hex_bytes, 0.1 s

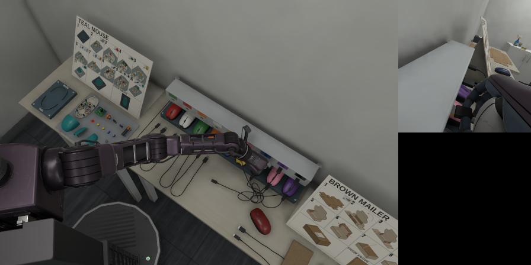R 268 1161 435, 34 91 23, 74 -12 -66, 1, tips 10 29 89, 16 50 92, 6 37 57, -8 34 51, -16 29 49. Base. Camera 1293, 2 90 43, 100 -2 0

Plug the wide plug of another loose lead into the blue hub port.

7F17FE7FB8198007E0FFF800800800800800800800800800800800800800800800800800800
